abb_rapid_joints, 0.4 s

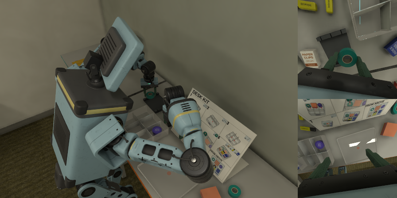R joints 131 65 -86 135 -69 99 -108, 327 -262 235, -1 0 -100, 0 -100 0, 110. L joints 128 37 -111 111 -83 75 130, 455 161 107, 0 0 -100, -86 50 0, 54. Torso joints 443. Base. Camera -100 -811 1012, 37 67 -65, 85 -53 -6
T_ROB_R: MoveAbsJ [131.1,65.0,-85.7,135.5,-68.7,99.1,-107.5], vmax, fine, tool0;
T_ROB_R: g_MoveTo 110.0;
T_ROB_L: MoveAbsJ [127.6,37.2,-111.2,110.9,-82.8,74.9,130.2], vmax, fine, tool0;
T_ROB_L: g_MoveTo 54.3;
Set_torso [443.1];
Set_base [0.0,0.0,0.0];

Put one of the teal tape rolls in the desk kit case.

T_ROB_R: MoveAbsJ [131.3,65.0,-85.5,135.5,-68.5,99.3,-107.5], vmax, fine, tool0;
T_ROB_L: MoveAbsJ [129.0,31.7,-111.0,124.1,-84.5,72.3,152.3], vmax, fine, tool0;
T_ROB_L: g_MoveTo 44.7;
Set_torso [441.9];
Set_base [-0.1,0.0,0.0];
